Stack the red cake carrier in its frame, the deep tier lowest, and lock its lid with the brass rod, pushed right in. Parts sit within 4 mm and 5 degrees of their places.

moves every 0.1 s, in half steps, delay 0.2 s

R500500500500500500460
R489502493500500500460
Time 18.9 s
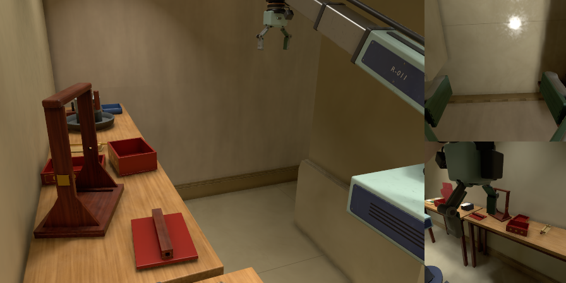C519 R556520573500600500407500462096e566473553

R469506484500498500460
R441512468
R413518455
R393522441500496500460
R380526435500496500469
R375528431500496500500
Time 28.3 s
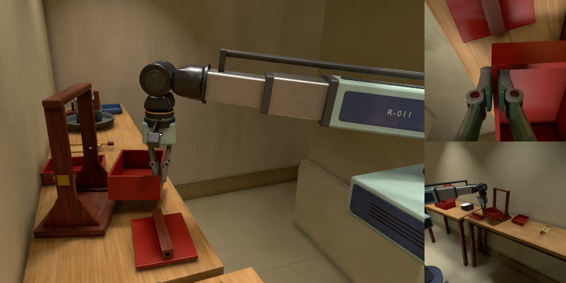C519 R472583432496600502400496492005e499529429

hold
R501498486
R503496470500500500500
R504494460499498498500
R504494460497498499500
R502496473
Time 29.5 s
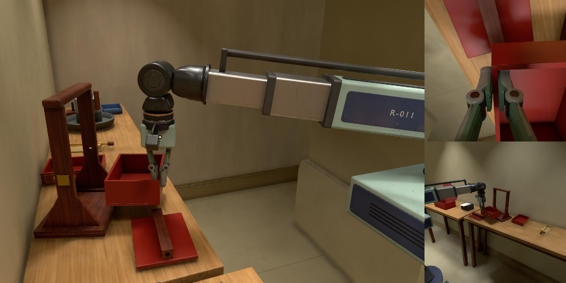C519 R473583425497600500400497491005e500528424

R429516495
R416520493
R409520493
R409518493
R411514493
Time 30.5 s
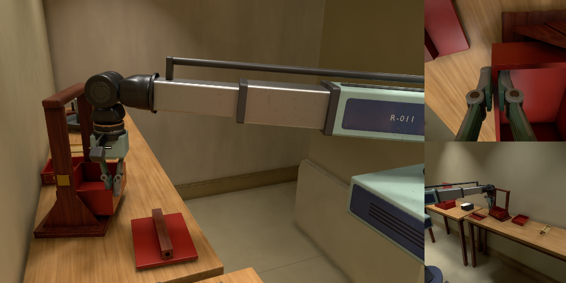C519 R445588423497600500400497491005e473533422

R486520499
R496518500500500500528
R498514501
hold
hold
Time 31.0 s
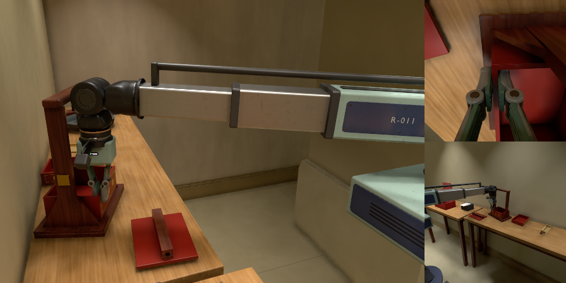C519 R439592422497600501400497491009e466536421

hold
hold
R500500500500500500466
hold
hold
hold
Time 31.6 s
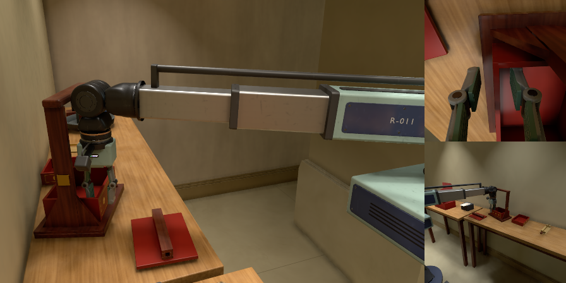C519 R439593422497600500400497491034e466537421

hold
hold
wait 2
R500494500
R500488500
R500484500
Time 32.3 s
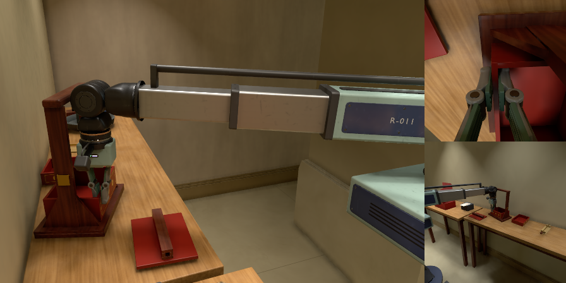C519 R439593422498600500400498491005e466537421

R500480500
hold
R500490500
hold
R500496500
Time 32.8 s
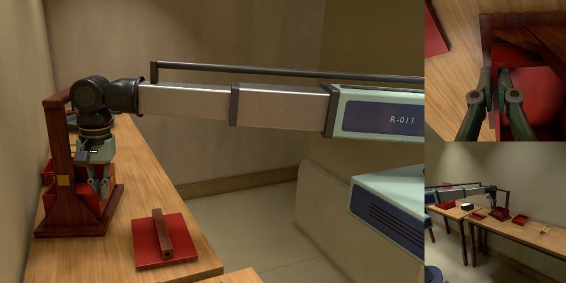C519 R439590422498600500400498491005e466535422

hold
R500498500501500502500
hold
R499498498499500503500
R501498497497500502500
R501498497
R501502497496502500500
R499504498
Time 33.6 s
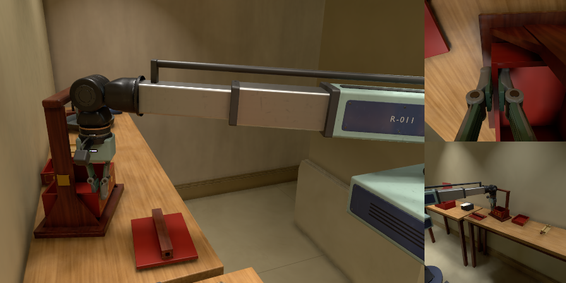C519 R439590422497600499400497491005e466534422

R499508498
R500512500
R500514500
R500514500
R500512500498500501528
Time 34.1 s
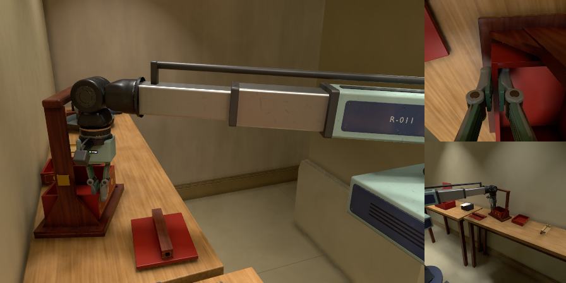C519 R439591422497600497400497492005e466535422

R500508500
hold
hold
hold
hold
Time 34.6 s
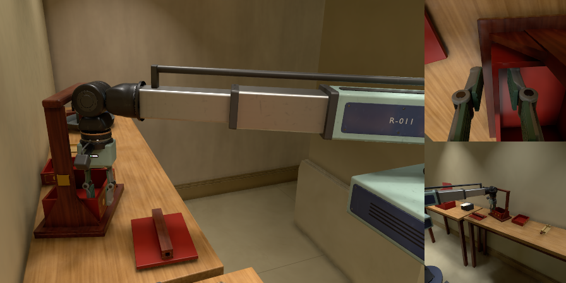C519 R439593422497600496400497492035e466537423

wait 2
R501480502
R504460502
R512448504
R526452505
R555464509500498500500
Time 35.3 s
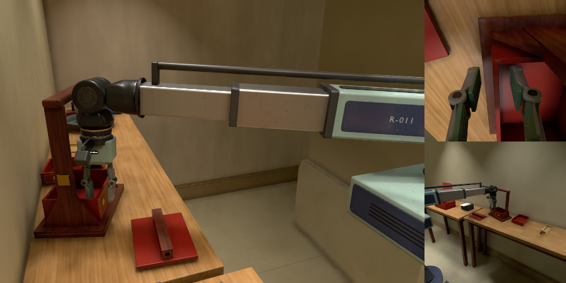C519 R440590422497600496400497492034e466535423

R577474514500494500508
R581480525502488499500
R568482538502480499500
R536484555502468499500
R509484567503460501500
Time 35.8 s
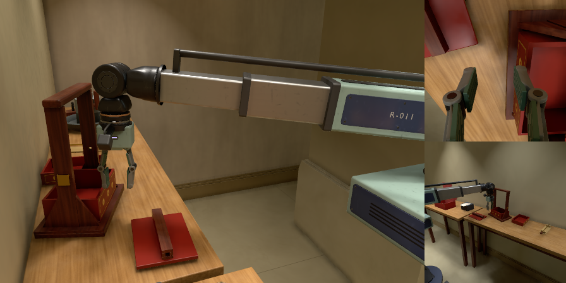C519 R451583425497600496401497489042e476529425

R486482577501454502500
R476482580503450501500
R471482583502448499500
R471484583502448499500
R470484584502448499500
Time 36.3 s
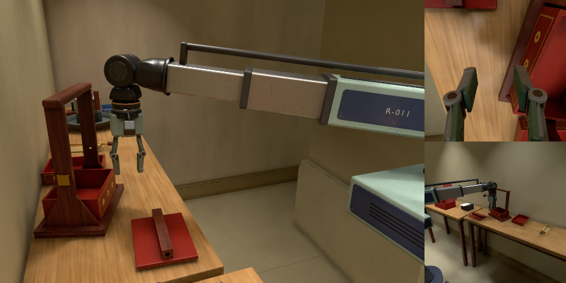C519 R452580438498600496408496461042e479526436

R470484582503448501500
R471482583503448501500
R470482582503448501500
R469484583503448501500
R463486581503448501500
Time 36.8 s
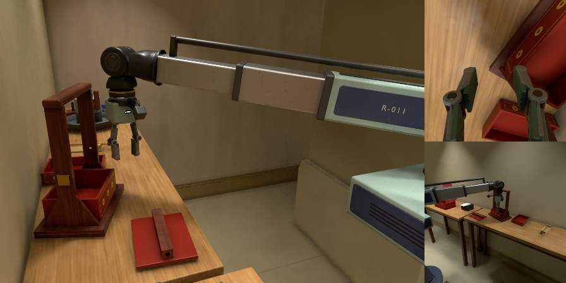C519 R446577455499600497428497431042e471523450

R456490581503448501500
R447492582503448501500
R437498581503448501500
R428500582503448501500
R417506579500448500500
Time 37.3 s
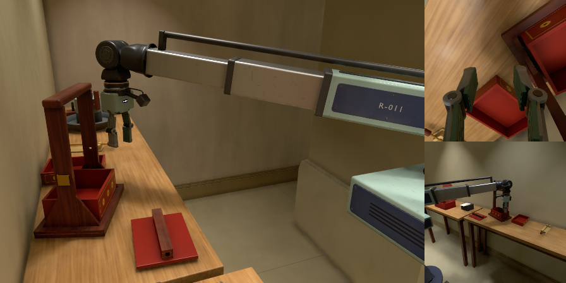C519 R438574471500600498457498410042e463520464

R407508578500448500500
R394514577503448501500
R383518574503448501500
R377522571503450501500
R373528569503454501500
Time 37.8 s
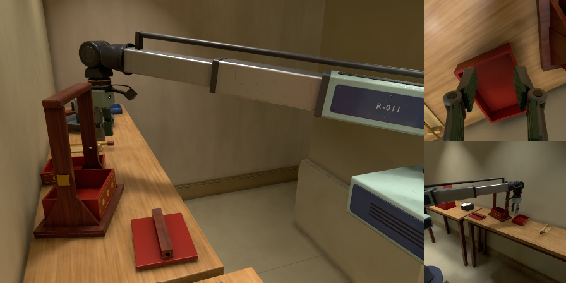C519 R420576487500600499491499400042e446521478

R382542561501458502500
R398554551501464502500
R428562535501476502500
R457558522501486502500
R482542509
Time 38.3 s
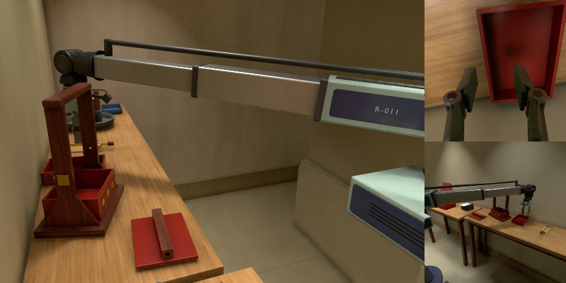C519 R397583499500600500521500402042e422527490

hold
hold
hold
R499518498
R499534498
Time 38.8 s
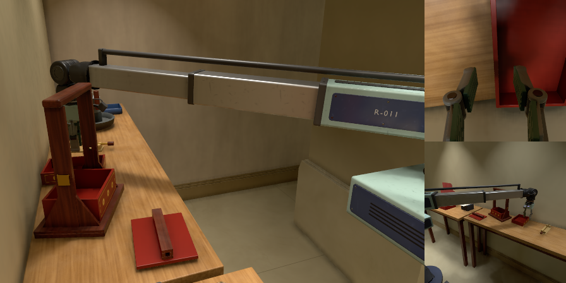C519 R393589501500600500525500403042e417533493

R499552498
R500560500
R500554500
R500544500
R500526500
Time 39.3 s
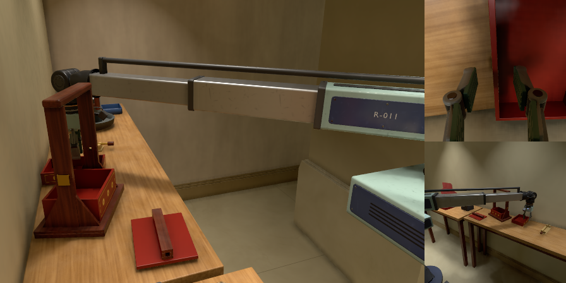C519 R393597501500600500525500403042e417539493

hold
hold
R500502500500500500460
R500500500500500500460
R500500500500500500460
R500500500500500500460
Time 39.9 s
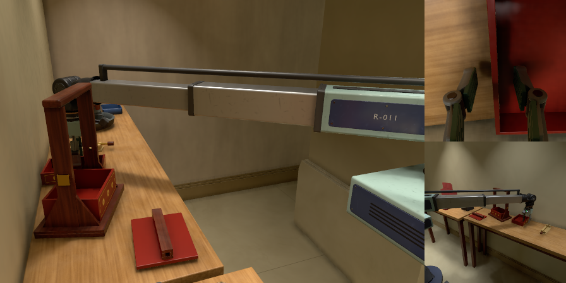C519 R393602501500600500525500403042e417545493

hold
hold
R500496500
R500478500
R502452499
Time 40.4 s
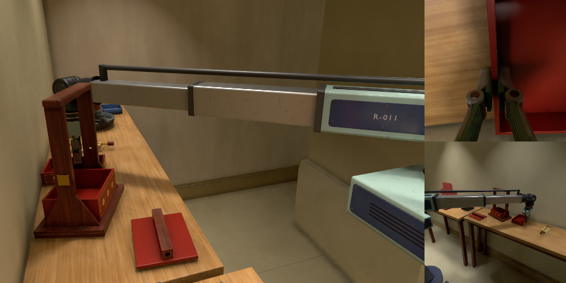C519 R393602501500600500525500403005e417545493

R513420499
R532402499499502498500
R563406499499504498500
R596422500499506498500
R623446497500508500500
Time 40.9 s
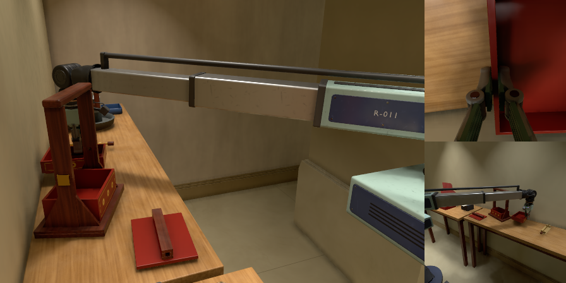C519 R396590501500600500525500403005e419536492

R642462498500510500500
R649472498498510501500
R652476498498512501500
R652476496497512499500
R652478491499514498500
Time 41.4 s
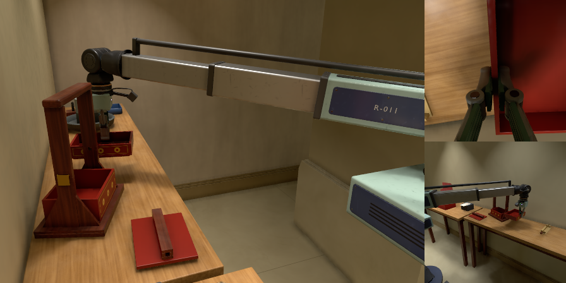C519 R421580501499600500519500402005e441526491

R649480483499520498500
R647480476500528500500
R635482460498536501500
R620484447498544501500
R593490438497550499500
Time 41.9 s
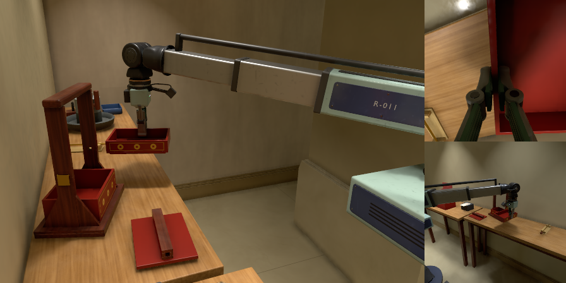C519 R451576498499600500506500400005e471522488

R570496434497552499500
R543500432497552499500
R525502430497552499500
R514502428498552501500
R510502428498554501500
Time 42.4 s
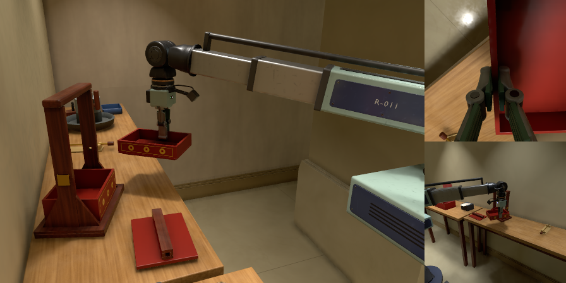C519 R467575485499600500472499404005e490521477

R509502427497554502500
R507504428497554502500
R507504428496552500500
R507504428498552501500
R507504428498552501500
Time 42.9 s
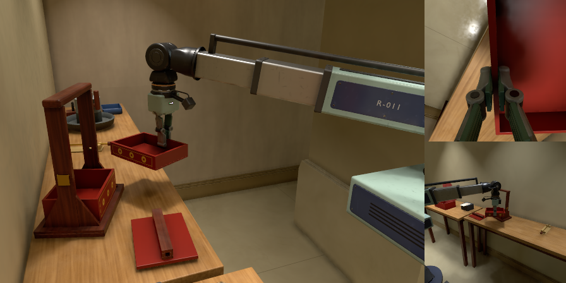C519 R469576471498600499439498421005e493522465

R507504428498554501500
R507504428497554502500
R507504428497554502500
R507504428497552502500
R507502428497552502500
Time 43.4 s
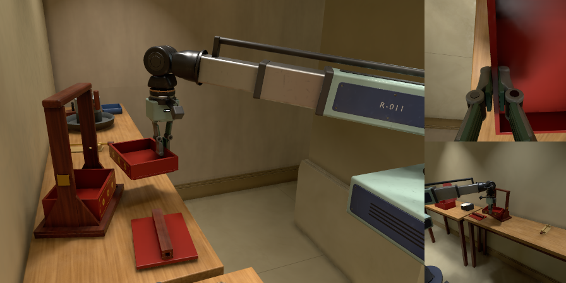C519 R470577457497600499415497448005e496523452

R508502429498552501500
R509502434498550501500
R506502445498542501500
R504502457498530501500
R503502475498518501500
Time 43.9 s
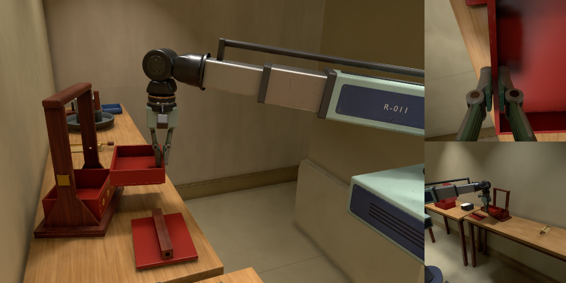C519 R472577443496600500402496481005e498524440

R502500487
hold
hold
hold
R477502497
R455504495501500502500
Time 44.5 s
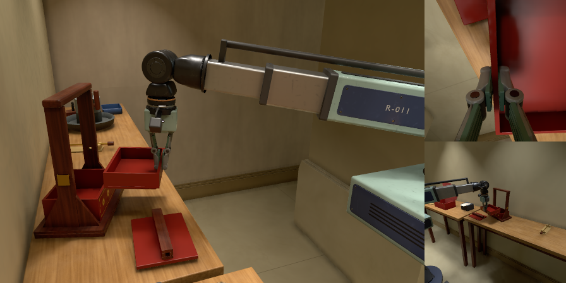C519 R472578438496600500400496492005e499524435

R429508495
R414508494
R409508493
R409506493501500502500
R410504492
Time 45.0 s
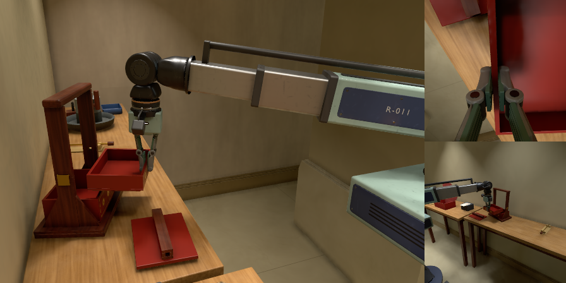C519 R461579438496600500400496492005e490525435

R413502492
R416500493
R426502494
R447506497
R468514498
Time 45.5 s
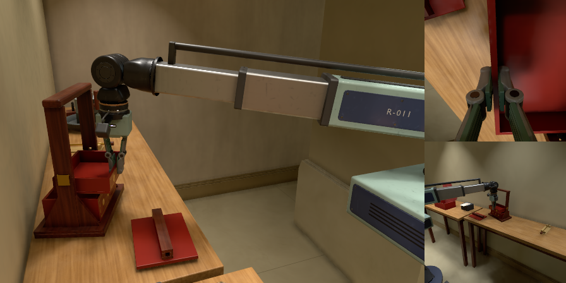C519 R444580436495600501400495492005e473526433

R487518498
R496520500500500500528
R500514500
R500508500
hold
